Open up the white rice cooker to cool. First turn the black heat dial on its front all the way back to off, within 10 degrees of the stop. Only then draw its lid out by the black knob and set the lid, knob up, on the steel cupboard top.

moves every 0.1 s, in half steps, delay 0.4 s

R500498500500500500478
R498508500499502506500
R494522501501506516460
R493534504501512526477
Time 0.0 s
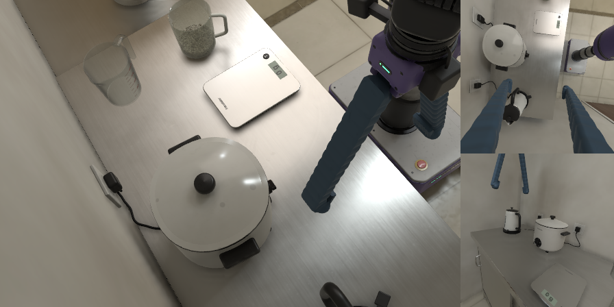C564 R534676324500600500585500553190e585543416

R489542504501514533475
R487546505499516535500
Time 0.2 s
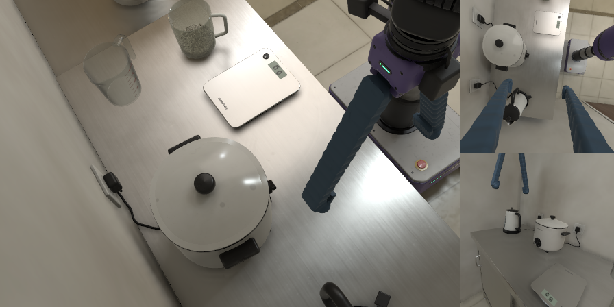C564 R534677324498600500585501553169e586542416

R487546505497516535472
R487548505497516533500
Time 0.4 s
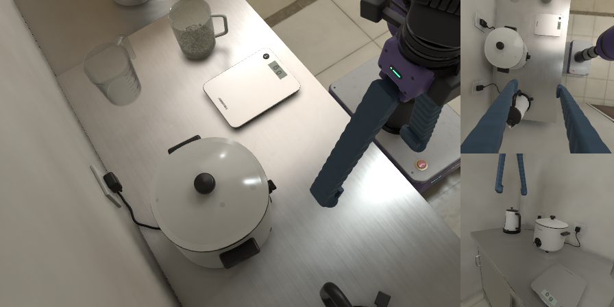C564 R533681324490599501587509549146e589541415

R487548505495516534472
R487548505494516532500
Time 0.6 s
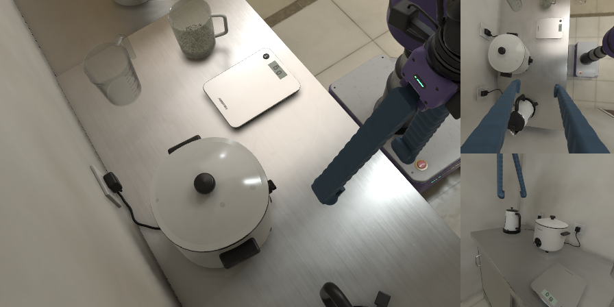C564 R531686325477597502588520544124e594541414

R489548506492514530472
R488550509492514530500
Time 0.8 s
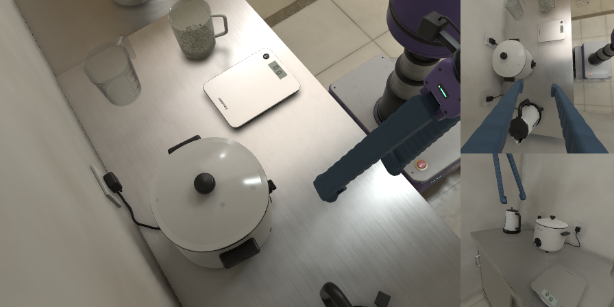C564 R530692325466594503587531538102e598541412

R488548511492512530478
R488548511492510528500
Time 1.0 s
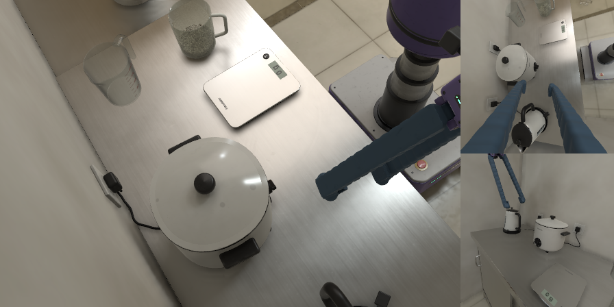C564 R529697326455589503585542532080e601543409

R486548513490510529500
R481548518486510530500
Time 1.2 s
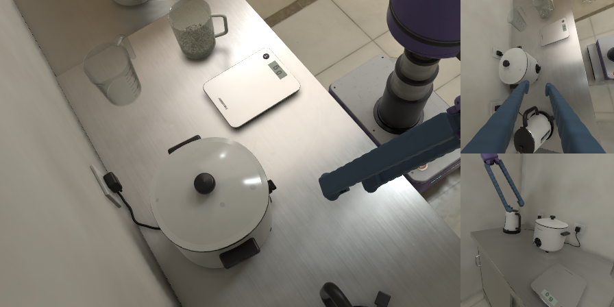C564 R527703326445584503581552526058e604545404

R481550518486508530500
R480548521484506530500
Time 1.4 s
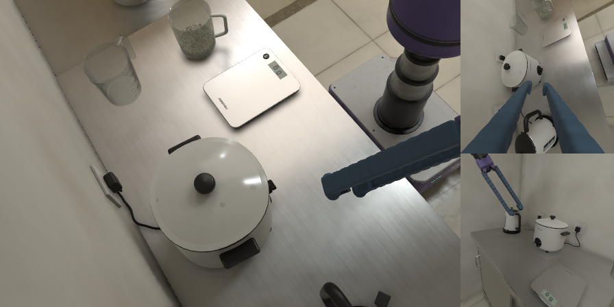C564 R526708327437578503576561522042e606549398

R476548521482504532500
R474546524480500531500
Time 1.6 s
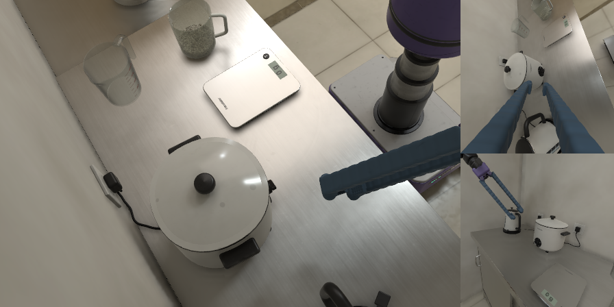C564 R524714329429570502570570516042e608553392

R474544524480498529500
R471542529477498527500
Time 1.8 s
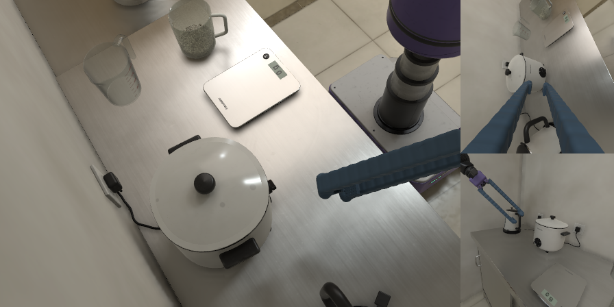C564 R523718330424565501564576512042e609556388

R472542531475496526500
R472542533472492524500
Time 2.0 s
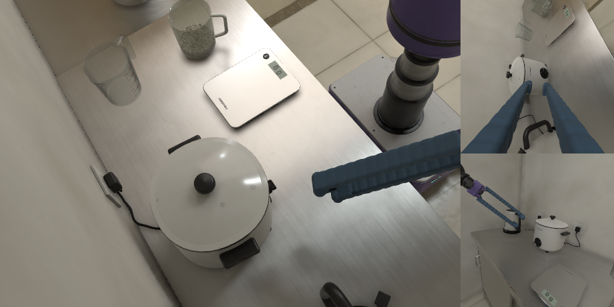C564 R519725333415553496553585504042e612568376

R473538534474490520500
R475536534473488518500
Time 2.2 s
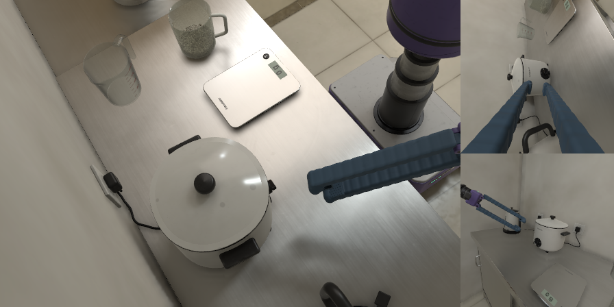C564 R516730336410544491544590498042e612578368

R475534536473488516500
R477536536474486512500
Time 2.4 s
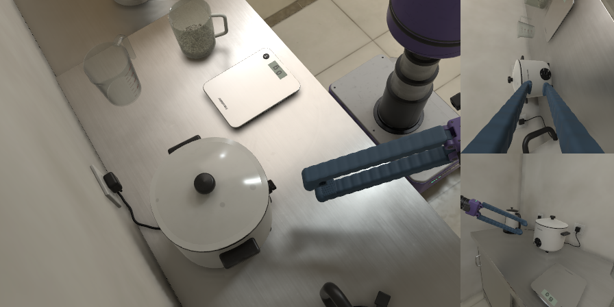C564 R514734339407535485536593490042e611590360

R475534536473486510500
R475534538473486508500
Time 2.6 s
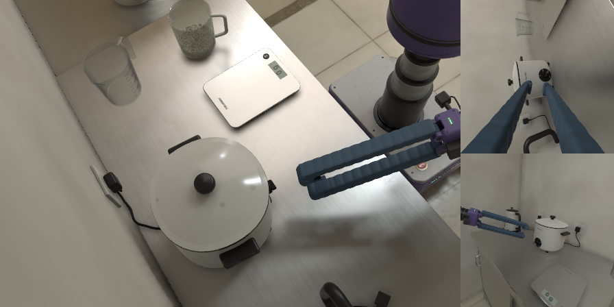C564 R511739343406527478531593482042e608602354

R478532533473486508500
R482526528477488505500
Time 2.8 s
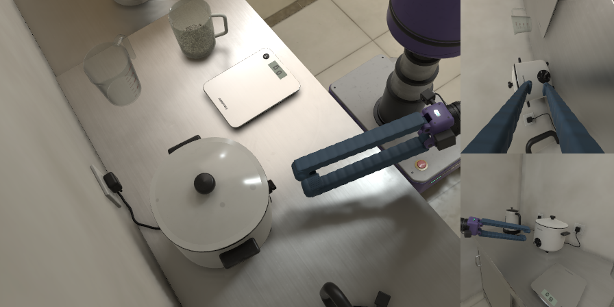C564 R508743346407521470529592475042e602616349

R486516521484490503500
hold
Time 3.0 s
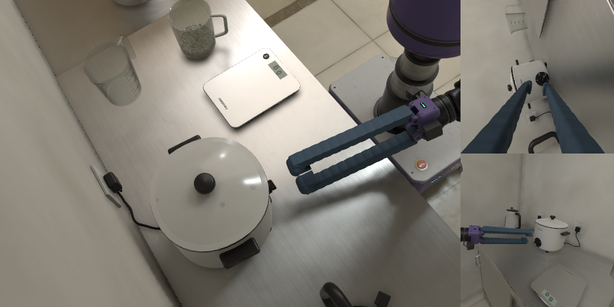C564 R506747350408516464528590467042e594630346

hold
hold
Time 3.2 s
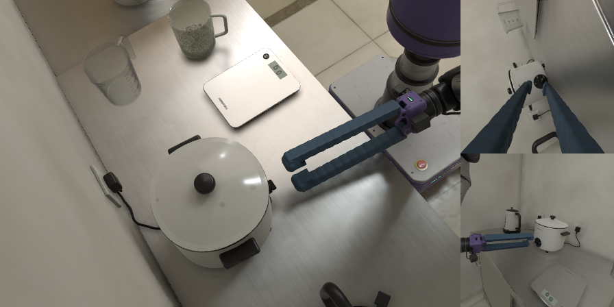C564 R504750353410511459529587460042e585643346

R498498502
hold
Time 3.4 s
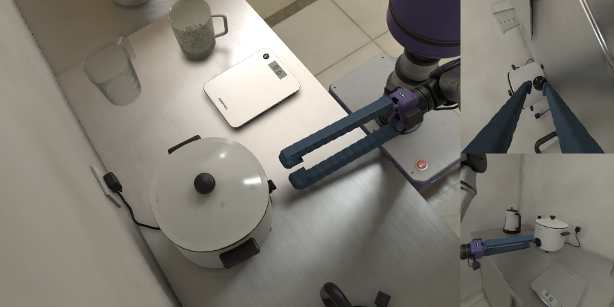C564 R503751354411510456530586459042e581648347

hold
R498496502
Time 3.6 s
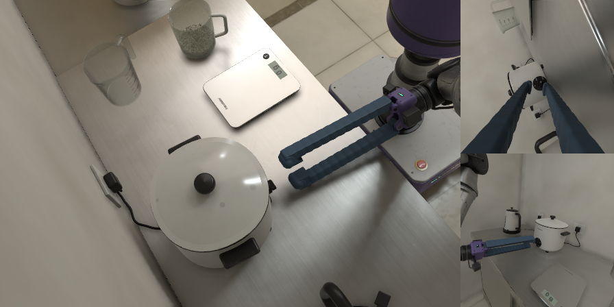C564 R503751354411509456529586459042e581648347

hold
hold
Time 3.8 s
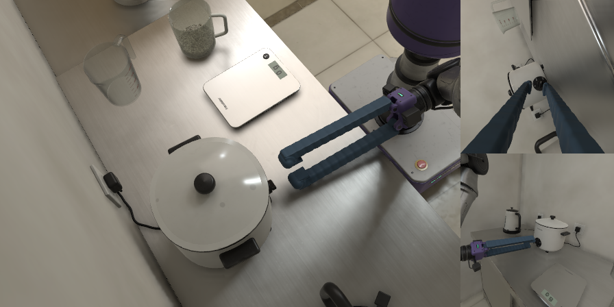C564 R503751354411509456529586459042e580649347

hold
R486512493498500500480
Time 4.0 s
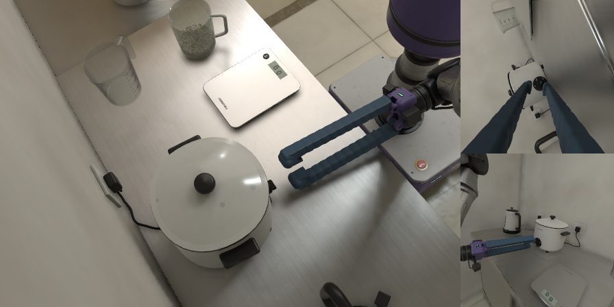C564 R503751354411509456529586459042e580649347

R472524485
R463524481
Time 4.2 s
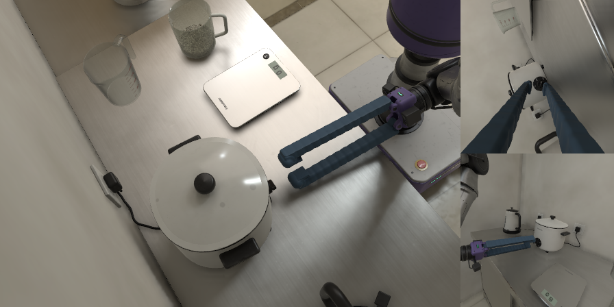C564 R503751354411509456529586459042e580649347

R465514481500500500500
R473506487
